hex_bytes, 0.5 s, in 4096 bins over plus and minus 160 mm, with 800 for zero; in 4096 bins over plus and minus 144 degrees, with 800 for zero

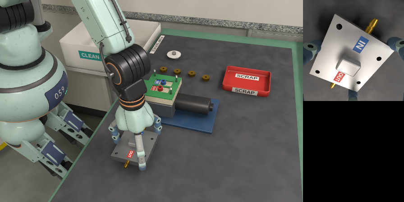R -67 561 470, 0 100 0, 94 0 -33, 115, tips 0 -62 148, 59 32 147, -59 33 147. Base. Camera 603, -4 66 75, 100 6 0

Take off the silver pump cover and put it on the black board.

7F48038A58008008004AF8007B37FD87F83C800780849801800800800
